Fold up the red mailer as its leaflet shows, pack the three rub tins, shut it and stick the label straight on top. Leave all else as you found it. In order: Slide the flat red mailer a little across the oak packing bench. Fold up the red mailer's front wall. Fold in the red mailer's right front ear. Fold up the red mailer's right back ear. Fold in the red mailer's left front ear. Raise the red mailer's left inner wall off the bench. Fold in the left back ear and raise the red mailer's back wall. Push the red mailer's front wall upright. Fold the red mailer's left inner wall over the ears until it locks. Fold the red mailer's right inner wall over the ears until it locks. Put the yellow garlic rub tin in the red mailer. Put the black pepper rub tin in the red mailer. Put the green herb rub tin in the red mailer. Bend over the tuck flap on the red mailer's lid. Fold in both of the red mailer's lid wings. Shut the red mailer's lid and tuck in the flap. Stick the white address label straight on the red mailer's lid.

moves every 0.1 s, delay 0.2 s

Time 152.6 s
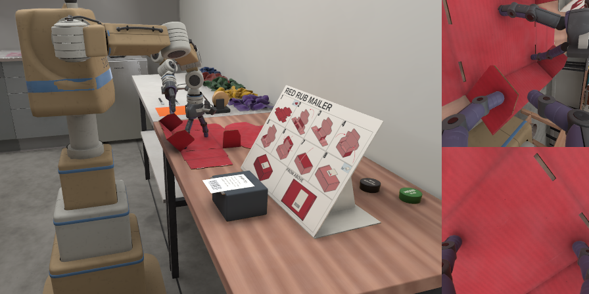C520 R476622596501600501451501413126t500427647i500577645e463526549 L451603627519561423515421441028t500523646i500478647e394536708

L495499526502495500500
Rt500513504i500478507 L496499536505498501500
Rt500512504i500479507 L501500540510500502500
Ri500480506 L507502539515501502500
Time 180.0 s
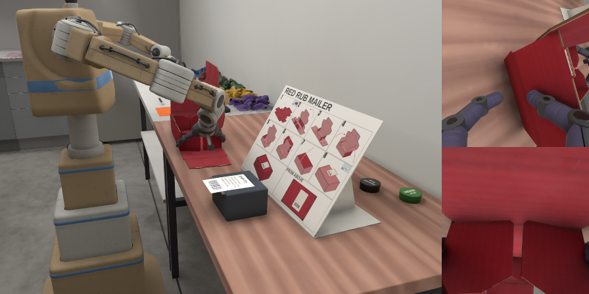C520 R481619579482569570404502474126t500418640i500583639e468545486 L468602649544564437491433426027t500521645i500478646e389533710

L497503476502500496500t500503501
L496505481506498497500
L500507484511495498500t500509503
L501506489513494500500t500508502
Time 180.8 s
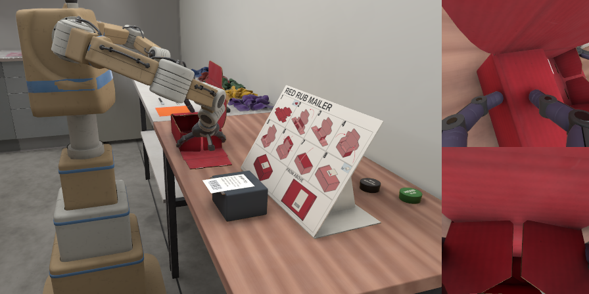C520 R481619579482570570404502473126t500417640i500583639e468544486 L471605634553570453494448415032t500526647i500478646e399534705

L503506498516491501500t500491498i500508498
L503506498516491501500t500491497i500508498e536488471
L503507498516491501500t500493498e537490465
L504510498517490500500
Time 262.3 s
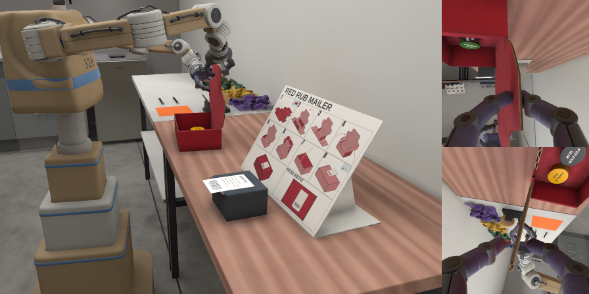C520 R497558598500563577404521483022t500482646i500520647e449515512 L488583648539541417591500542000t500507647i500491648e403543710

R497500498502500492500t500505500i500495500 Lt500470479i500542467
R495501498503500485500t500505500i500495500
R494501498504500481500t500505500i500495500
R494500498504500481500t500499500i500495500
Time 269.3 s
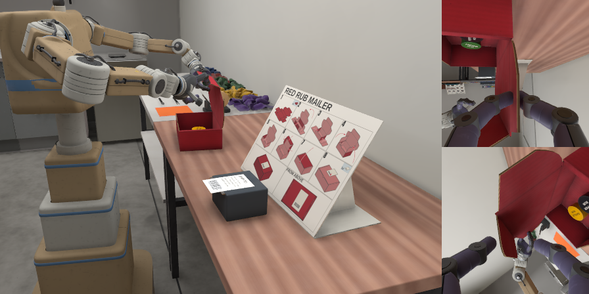C520 R484569569541529587434574507045t500469646i500530646e422538463 L488583647539541417591500542000t500505645i500493646e403543710

R507504481502501518500
R508504481502501518500
R509505483503500518500
R511506487503500518500
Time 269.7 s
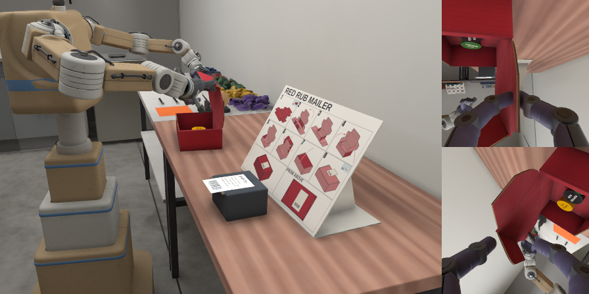C520 R487571561533535587416553511045t500469646i500530646e421536462 L488583647539541417591500542000t500505645i500493646e403543710

R515508492502501518500
R517509499502501518500
R516508505502501518500
R516508508502501518500
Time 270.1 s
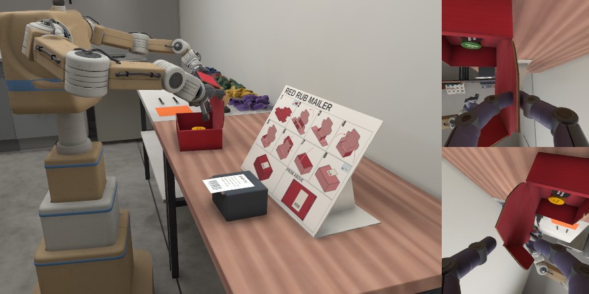C520 R493575556524539589405528513045t500469646i500530646e427536467 L488583647539541417591500542000t500505645i500493646e403543710

R515508509503501518500
R510505507502501512500
hold
hold
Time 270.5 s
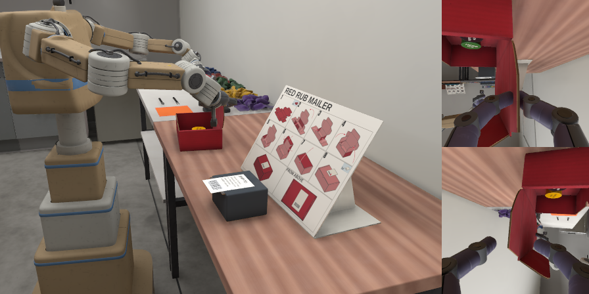C520 R499579559514540590401501515045t500469646i500530646e435537476 L488583647539541417591500542000t500505645i500493646e403543710

hold
hold
hold
R499498501 Lt500472481i500542467
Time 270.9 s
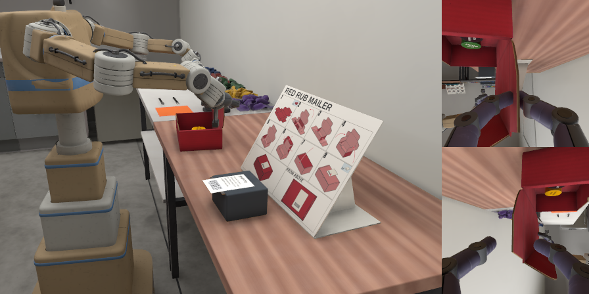C520 R500579560514540590401500515045t500469646i500530646e435537476 L488583647539541417591500542000t500505645i500493646e403544710

R499498501
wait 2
R499498500
hold
Re502509506
Re501514508
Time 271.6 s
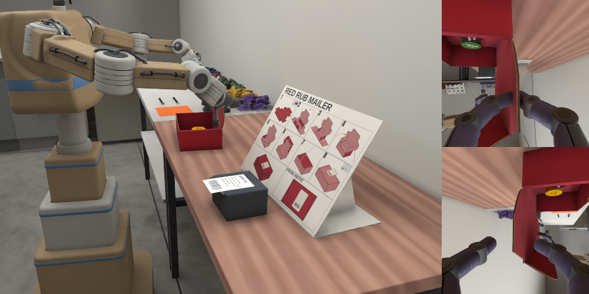C520 R500579560514540590401500515045t500469646i500530646e435537476 L488583647539541417591500542000t500505645i500493646e403543710

Re503514510
Re504512511
R499501504t500506500i500495500e505511513
R499504512500498500500e509506517
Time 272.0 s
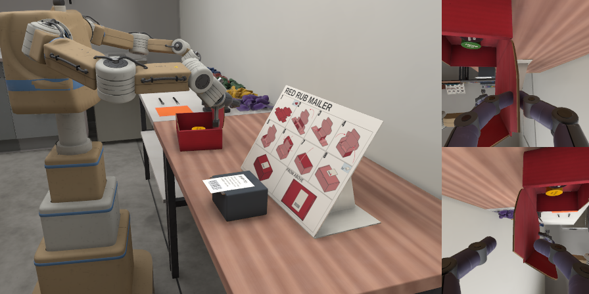C520 R500579560514540590401500516045t500469646i500530646e435543479 L488583647539541417591500542000t500505645i500493646e403543710

R500507519500497500500t500506500i500495500
R501508522500497500500t500506500i500495500
R500507518499497500500t500506500i500495500
R499503509t500506500i500495500
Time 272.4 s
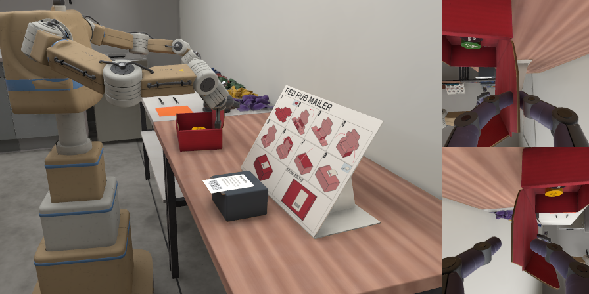C520 R501582567511540591401500512031t500477646i500524646e439545486 L488583647539541417591500542000t500505645i500493646e403543710

R498499503t500506500i500495500
Rt500506500i500495500
Rt500506500i500495500
Rt500506500i500495500
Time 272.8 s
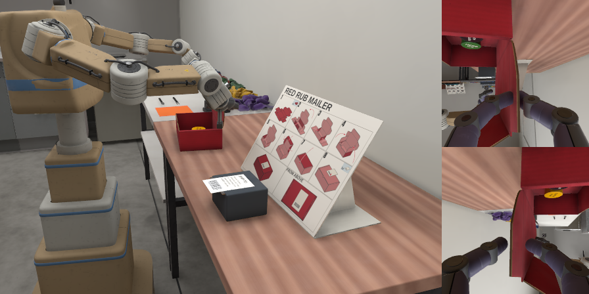C520 R501583570509541591401500510017t500485646i500518646e440545488 L488583647539541417591500542000t500505645i500493646e403543710

Rt500506500i500495500
Rt500506500i500495500
R497499500500502500500t500505500i500495500 L498499499500498500500
R495500500500509500500t500501499i500495500 L496499498500492500500
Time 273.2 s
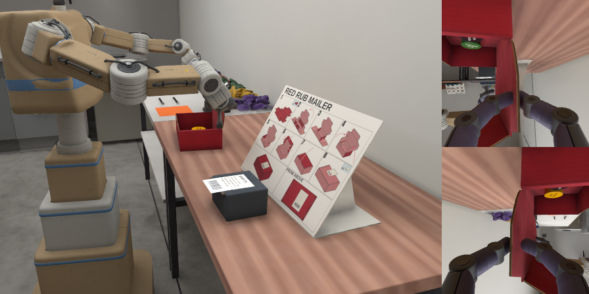C520 R501583570509541591401500510004t500492647i500513647e440545488 L488583647539541417591500542000t500505645i500493646e403543710

R492499500500515500500i500498500 L493500498501487500500
R491498499499517500500t500512495i500486494 L492499498501484500500
R492498499499517500500t500525487i500471483 L493499497501483501500
R493498501499517500500t500533478i500459469 L494499497502483501500
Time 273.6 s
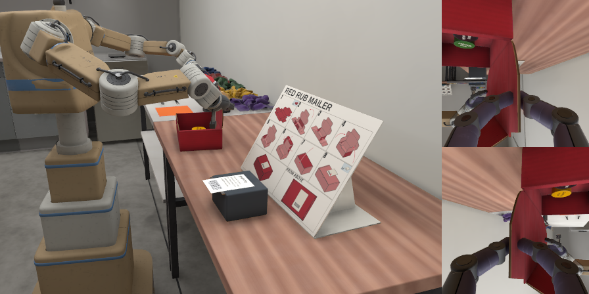C520 R499584569525542587404500528000t500493646i500509647e433552480 L486583647551542425583500556000t500505645i500493646e396548714

R492498501498517501500i500459468e487514494 L493499497502483501500
R491498501498517501500i500458468 L492499496501483502500
R490498502498517501500t500530479 L491499495501482502500
R489498503498517501500 L490500494502483502500
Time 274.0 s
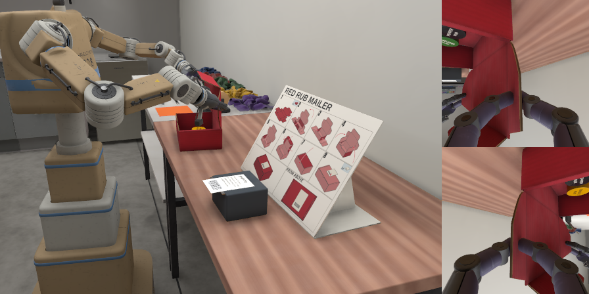C520 R497584570546545577414500551000t500495646i500509646e426558476 L484583646567545441566500575000t500506645i500493646e390551717

R488499504499517501500 L490500492502483502500
R488499506499517502500 L490500491501483502500
R488499508498517502500 L491500488501483502500
R487499511498517502500 L492500485501483502500
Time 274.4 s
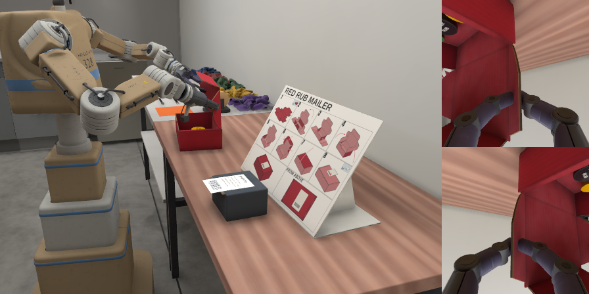C520 R492584571562548562430499571000t500496646i500509646e424562478 L481583643579548461545500589000t500506645i500493646e390554715

R487499514498517502500 L492500482501483503500
R489499517498517502500 L494501480501483503500
R491499519498517502500e515519554 L497500479501484503500
R495498519499515501500e505525563 L501497478501486501500e530535430
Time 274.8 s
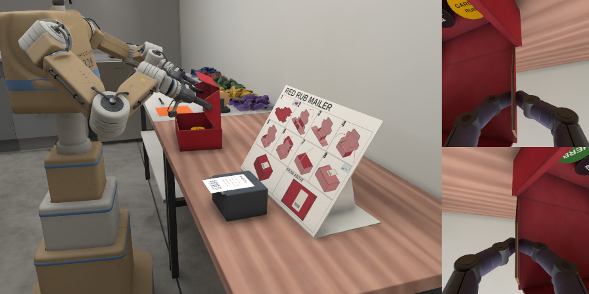C520 R488584576574551543450500587000t500496645i500509646e429567490 L478583638584551482520501598000t500505645i500493646e400558705

R496498519499513501500e493529565 L503496478501488501500e506559411
R490503512499508502500t500528481 L495504485500491502500e486553431
R483508505499503501500 L485511493t500473483i500543465e483526473
R481512501499499500500 L482513494501501501500e492503509
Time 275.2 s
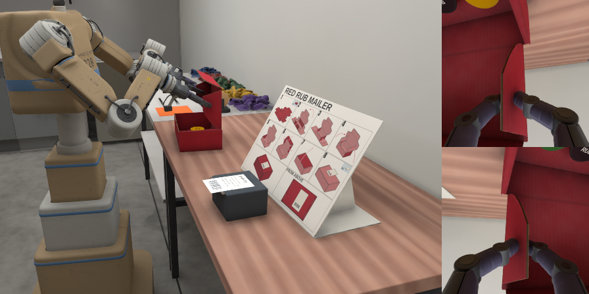C520 R486584581580553528467499594000t500498644i500510647e427578512 L479583632585552498502501600000t500504644i500492647e403577676

R484513501499495500500t500527483i500457467e513483478 L484515495501504501500e502487528
R485515501499493501500e521470473 L485517495501506502500e510472538
R487516500499493501500e529455475 L487517496500507502500e520455540
R489516498499493503500t500526483i500456465e531447479 L488518499500507503500e525444536
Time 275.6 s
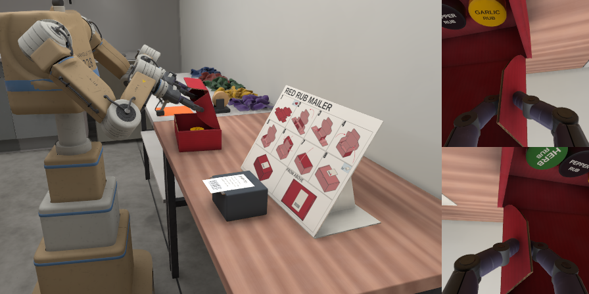C520 R479589581580551530465500594000t500498644i500510647e431572505 L472588630586551496504500600000t500504644i500492647e402574685

R491516497498493504500e526447485 L490518500501507505500t500474484i500544464e523441527
R494512497498493503500e521445488 L493513501501507505500e520439521
R499506493499494502500e516445488 L497508506501506503500e513438518
R501502492499496502500e508462491 L499504508e507457512
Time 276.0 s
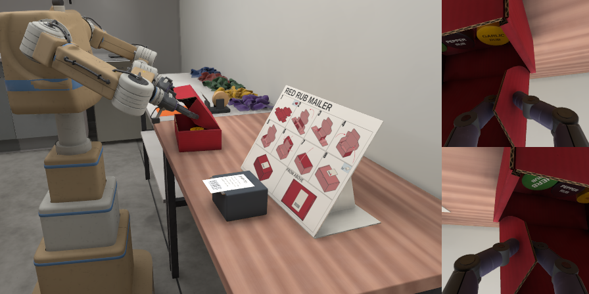C520 R476595579577553536458500591000t500498644i500511647e442549497 L468594630584552489512500599000t500504644i500491647e411550697

Re503483495 Le502480505
Rt500525484i500455463
L500503501500501502500
Lt500475485i500544463
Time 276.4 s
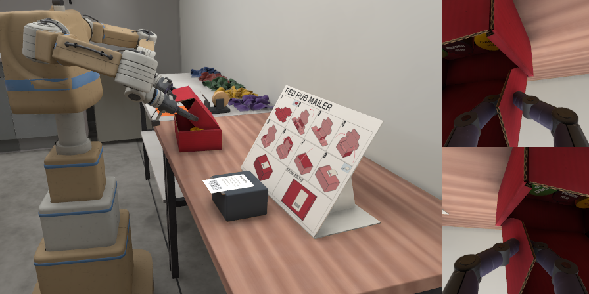C520 R476595577576554538456500590000t500498644i500510647e445540495 L467594632584553487515500599000t500504644i500492647e413539700

hold
L499499500500500500500
hold
R500500500
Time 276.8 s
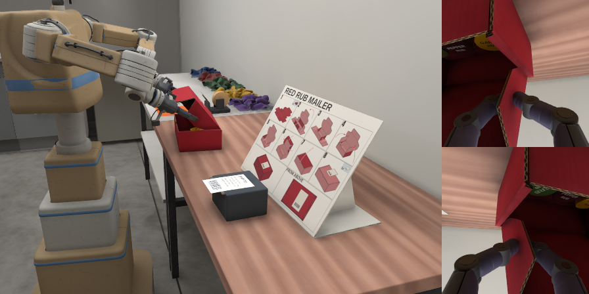C520 R476595577575554538455500590000t500498644i500510647e444540495 L467594633584553487515501599000t500504644i500492647e413539701

hold
Rt500524485i500455462 L499498500500500500500t500475485i500545462
hold
hold
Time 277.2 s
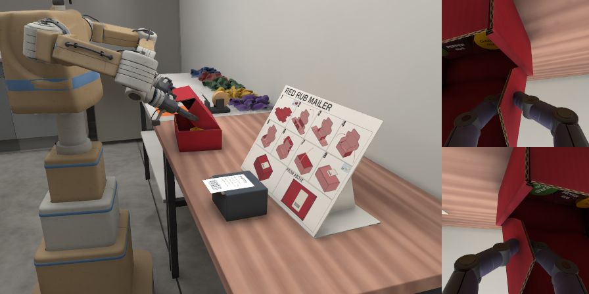C520 R476595577575554538455499590000t500498644i500510647e444540495 L467594633584552487514501599000t500504644i500492647e413539701

hold
Li500544462
Lt500487493i500528483
Lt500500499i500502499
Lt500503500i500497500
Lt500504500i500495500
L499499500t500510501i500491500
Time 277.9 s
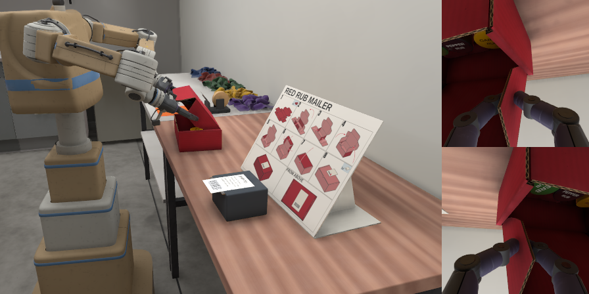C520 R476595577575554538455500590000t500498644i500510647e444540495 L467594633584552487514501599000t500506644i500490647e413539701

Rt500524486 Lt500521501i500484500
Lt500517501
Lt500509500i500492499
Ri500455461 Lt500502500
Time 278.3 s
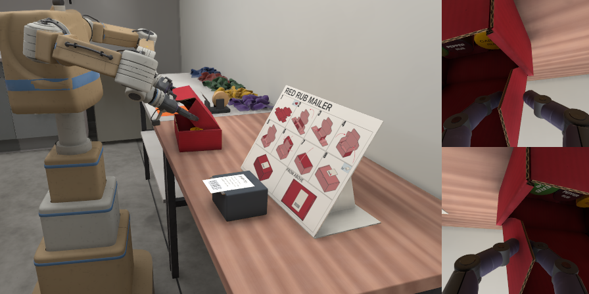C520 R476595577575554538455499590000t500498644i500510647e444540495 L467594633584553487515501599032t500525646i500476647e413539701

hold
L494500497501502501500
L485502495502505504500e494521502
L478502494502508505500e490519504
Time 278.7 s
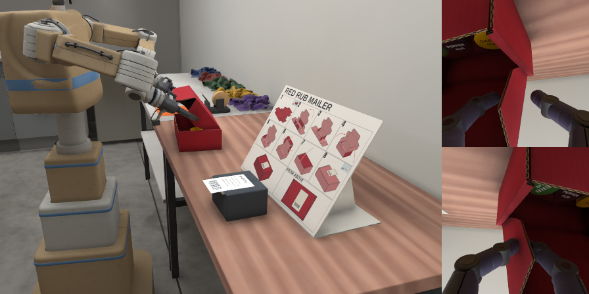C520 R476595577575554538455499590000t500498644i500510647e444540495 L466594632584553487516500599037t500527646i500474646e412540701

L475500495502511506500e493504509
Rt500523487 L476497498503514507500e491491516
Re500501500 L478494506503516507500e481484526
L484492514502516507500i500501500
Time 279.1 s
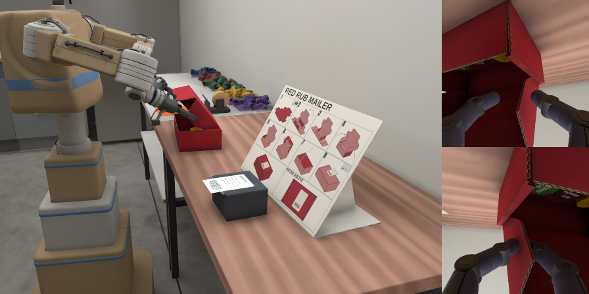C520 R476595577575554538455500589000t500498644i500510647e445539495 L456595630575561476531499595037t500527646i500473646e408543705

Ri500454460 L490490521502516507500
L495489519502513506500
L498493510501507503500
hold
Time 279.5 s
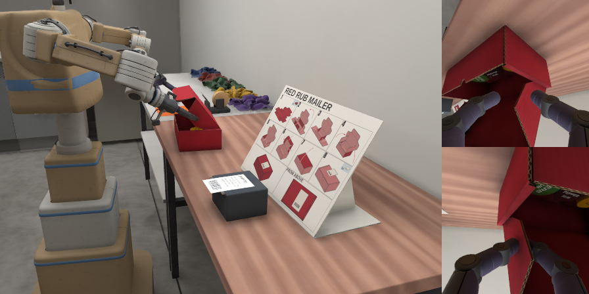C520 R476595577575554538455500589000t500498645i500510647e444540495 L451592637562569463552500586036t500527646i500474646e396535718

hold
hold
hold
L504480506503502505500t500496500i500504500
L510460513506504510500
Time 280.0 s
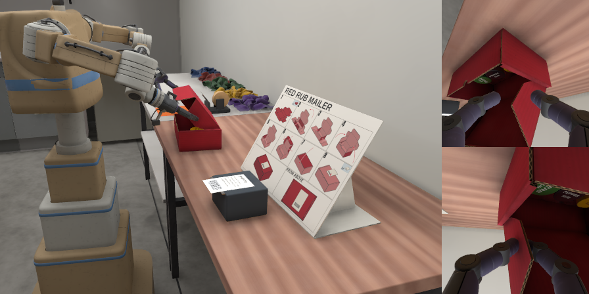C520 R476595577575554538455500589000t500498645i500510647e444540495 L451591638561570462553500585036t500527646i500474646e395535718

Ri500454459 L515454510507500511500t500496500i500504500
L520455502506494511500t500496500i500504500
L526463487505490510500t500496500i500504500e535458462
L530472474504489509500t500496500i500504500e537459450
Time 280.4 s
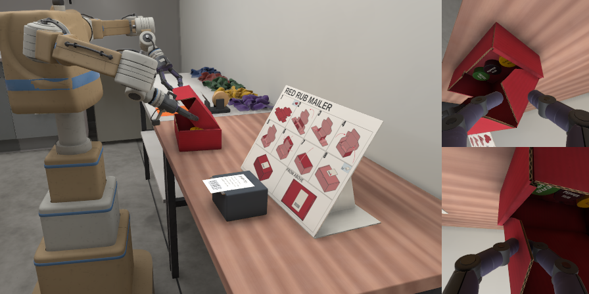C520 R476595577576554538455500590000t500498645i500510647e444540495 L456577642551579466554501584027t500522646i500478646e403517713

L530484464504488509500t500496500i500504500e535460440
Rt500522488 L528494461504487508500t500496500i500504500e530470436
L525504459504487507500t500496500i500504500e527484432
L521513459503488507500t500496500i500504500e521492431
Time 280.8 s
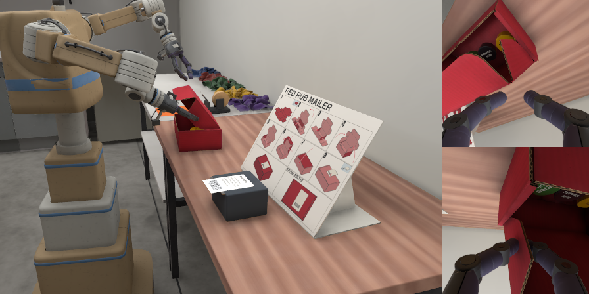C520 R476595577575554538455500589000t500498645i500510647e444540495 L469568630543588479539502592017t500517646i500483646e417501688

L519517458503488507500t500496500i500504500e516500428
L517518461503488507500t500496500i500504500e511508429
Ri500454458 L503517475502493504500t500496500i500504500e505508457
L488515490t500496500i500504500e501503490
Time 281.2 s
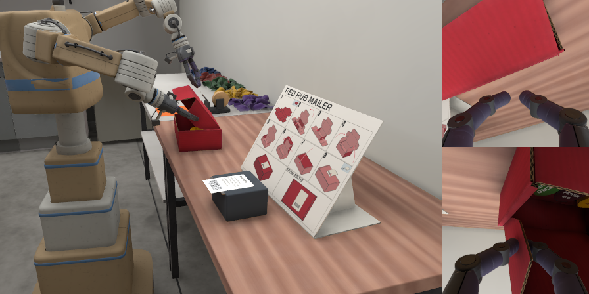C520 R476595577575554538455499589000t500497645i500510647e444540495 L479574612535593492521501598008t500512646i500488646e424500658

L487509499t500496500i500504500e500501502
L494503502t500496500i500504500
Li500504500
Lt500493497i500511495
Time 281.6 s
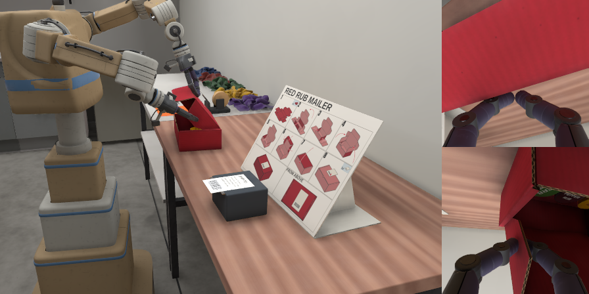C520 R476595577575554538455500589000t500497645i500510647e444540495 L476579608534594494517500598000t500507646i500492646e424500656

Rt500517491i500462471 L498500500t500490495i500515493
Rt500506498i500485493 L498500501500500500500t500497499i500505498
Rt500499500i500501500 Lt500497499
Rt500497500i500502500 Lt500497499
Rt500495500i500504499 Lt500497498
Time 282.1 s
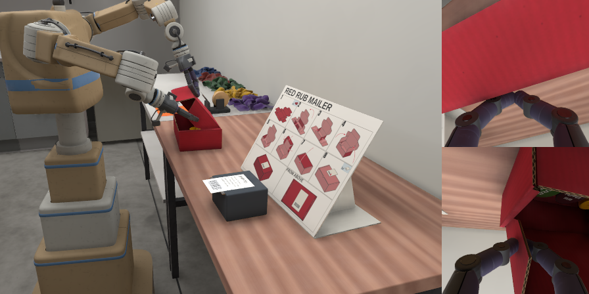C520 R476595577575554538455500589000t500497645i500511647e444540495 L476579608534594494517500599000t500506646i500493647e424500656

Rt500479500i500515499 Li500504498
Rt500479501i500519499
Ri500510500 Lt500497499
Ri500502500
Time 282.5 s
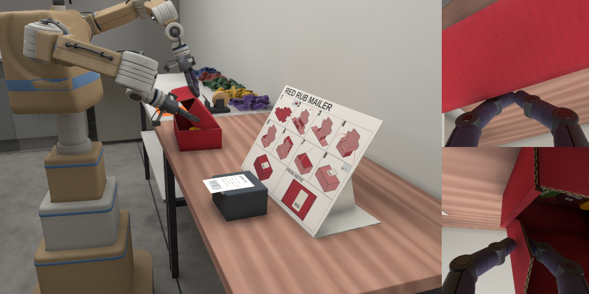C520 R476596577575554538455500589021t500483646i500521647e444540495 L476579608534594494517500599000t500506646i500493646e424500656

Rt500499500
R497498501500499500500
R488498498499497501500i500499500 Lt500498498
R478497495498494502500
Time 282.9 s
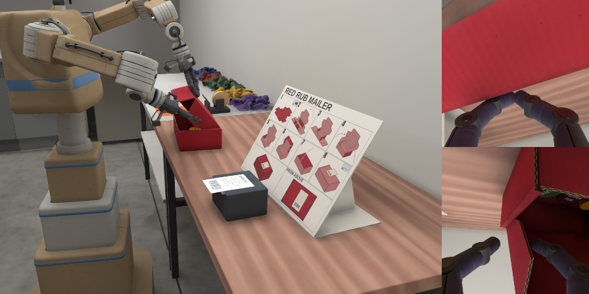C520 R476596577575554538455500589037t500474646i500527647e444540495 L476579608534594494517500599000t500506646i500493646e424500656

R474497494497489504500e495491484 Lt500498499
R475497493496485505500e492484476
R482495488495483506500e487482466
R489492483495483506500e482481462
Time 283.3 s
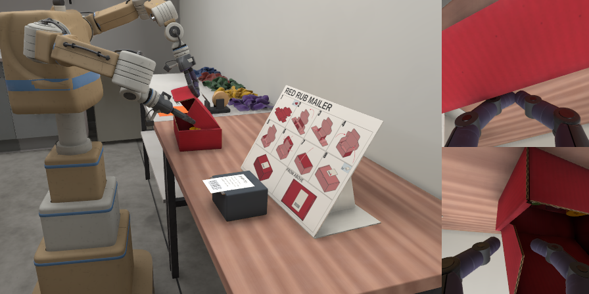C520 R468595575567559545444501583036t500474646i500526647e442537488 L476579608534594494517500598000t500507645i500494646e424500656

R497490478495482506500e476479461 L498503500i500503499
R502489478495483505500 L497507500
R501485485497486504500 L496510501
R499482493498489502500 L497511502
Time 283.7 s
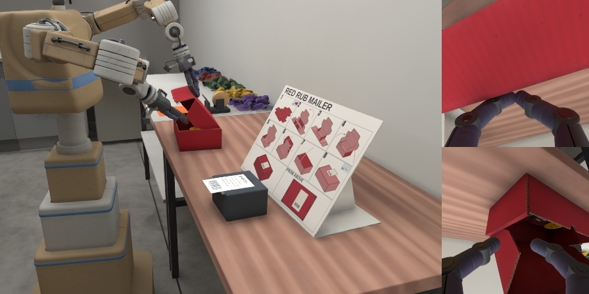C520 R464593567549567555425501566036t500474646i500526647e433528472 L476580608534594494517500599000t500507646i500494646e425501656

R497481497498490501500 L497512502
R497481498498491501500 L497512501
R497481497498491501500 L498510501
R497482497499491501500 L499509501
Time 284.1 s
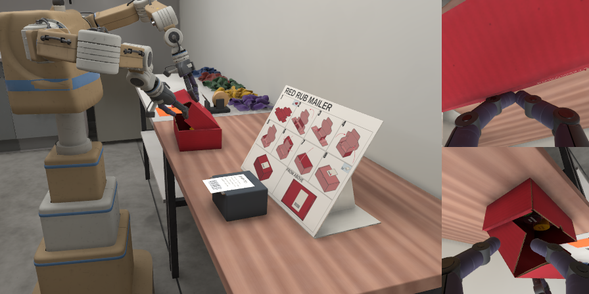C520 R463586563537571560415500552036t500474646i500526647e429523468 L476585608534594494517500598000t500507646i500494646e426504656

R498489499
R499495500500498500500 Li500502499
Lt500498499
hold
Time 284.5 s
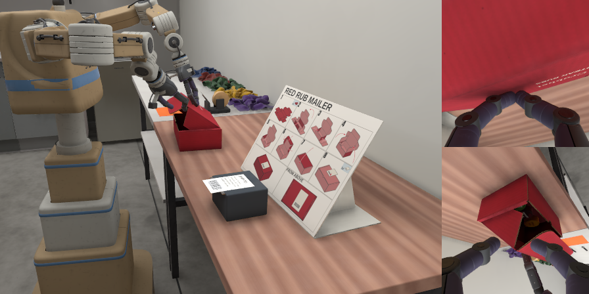C520 R463580562531572563410500544036t500474646i500526647e427520466 L476588608534594494517500598000t500507646i500494646e426506656

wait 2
R498499502
R498499503
R499499502
hold
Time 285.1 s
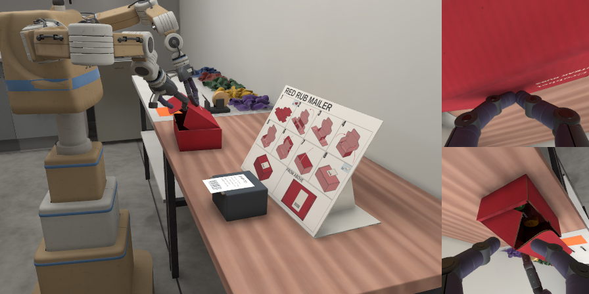C520 R463580562530572563410500544036t500474646i500526647e427520466 L476588608534594494517500598000t500507646i500494646e426506656

hold
hold
R492500515t500505500i500495500
R485502528500501500500
R482503535501504499500t500505500i500495500e526497531 Li500501499
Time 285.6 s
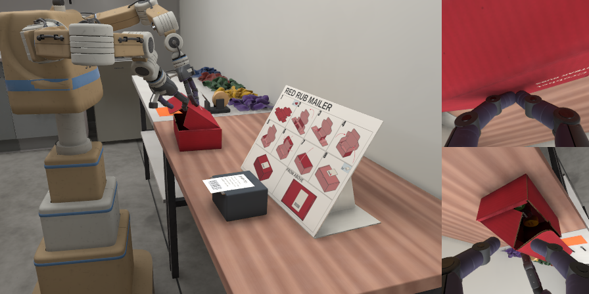C520 R462581564530572563410500544034t500475646i500525647e429520468 L476588608534594494517500598000t500507646i500494646e426506656

R483502535503508497500t500505500i500495500
R485501534504511497500t500505500i500495500
R485500534505512497500t500505500i500495500 Lt500499499
R486500535505513496500t500505500i500495500
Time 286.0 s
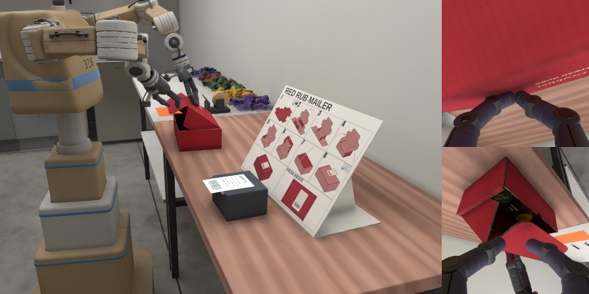C520 R456582579539568562415501553020t500482646i500519647e441519484 L476588608534594494517500598000t500507645i500493645e426506656

R488502536505514496500t500505500i500495500
R492507535505514496500t500505500i500495500 Lt500498499
R497511532505512496500t500505500i500495500e491482606 L498499501
R501511521504508497500t500505500i500495500e491499559 L497499502500499500500t500500501i500499502
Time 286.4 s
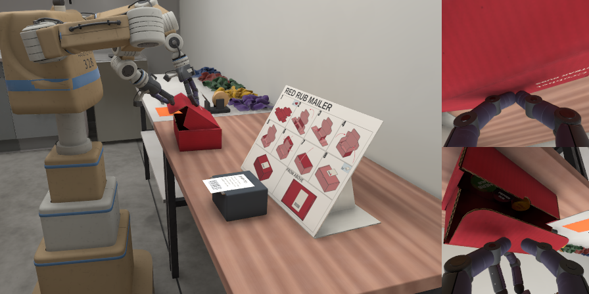C520 R452584594554561558427500568008t500488646i500513647e449511523 L476588608534594494517500598000t500507645i500493645e426506656

R505511508t500505500i500495500e502512505 L497499503500498500500
R507513500i500495500e509520479 L498500501i500501501
R507514499t500502499i500495498e508520473 L499501500t500491495i500515492
R505513501t500511495i500480490e506517476 L499502500t500479487i500531479
